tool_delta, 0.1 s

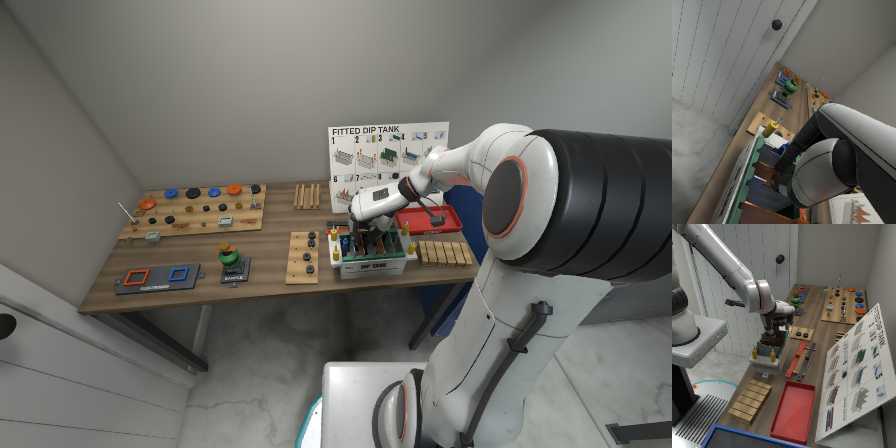R 75 596 464, -12 99 0, -99 -12 4, 0, tips 21 54 176, 23 76 178, 9 64 89, -15 61 79, -31 59 72. Base. Camera 710, 0 75 66, 100 0 0

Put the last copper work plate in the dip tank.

R500501486t500500500i500500499m500500500r500501500l501499500 B500500500
